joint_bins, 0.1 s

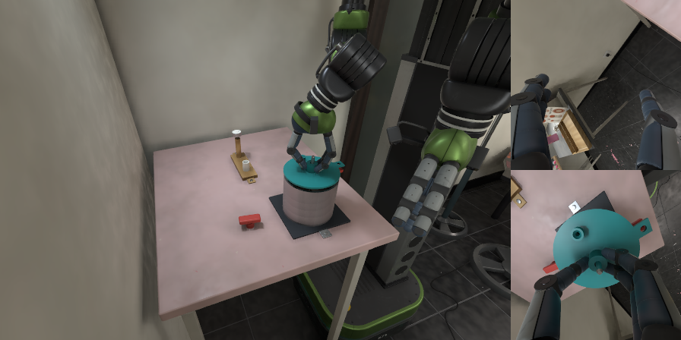R joints -57 7 95 -38 -97 -101, 369 106 148, -4 2 -100, -88 48 4, 14, tips 0 -15 145, 12 16 147, -12 15 146. L joints 28 -25 132 2 -105 2, 356 366 202, 59 31 -75, -64 -38 -67, 126, tips 0 75 145, 12 -74 147, -12 -74 147. Torso joints 816. Camera 648 542 486, -25 -78 -57, -94 33 -3

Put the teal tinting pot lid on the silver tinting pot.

128 128 127 128 129 129 1 128 128 128 128 128 128 128 128 128 128 128 128 128 128 128 255 128 128 128 128 128 128 128 128 128 128
